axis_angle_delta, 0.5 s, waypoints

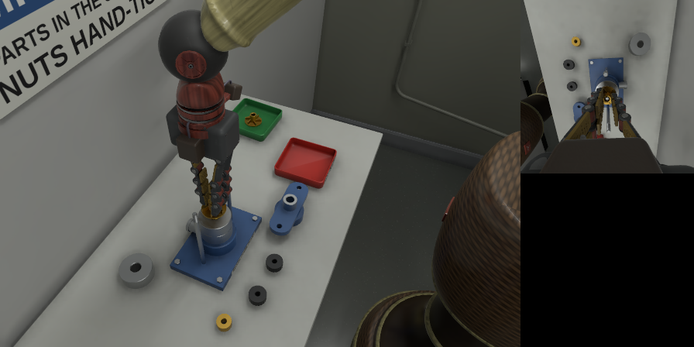R 544 381 144, 0 1 -100, 98 18 1, 15. Camera 229 692 670, 39 -56 -73, -82 -57 0

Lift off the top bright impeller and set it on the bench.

position: 2.7 -1.9 6.5; rotation: -0.42 0.86 -0.30 0.1; gripper: 1.1
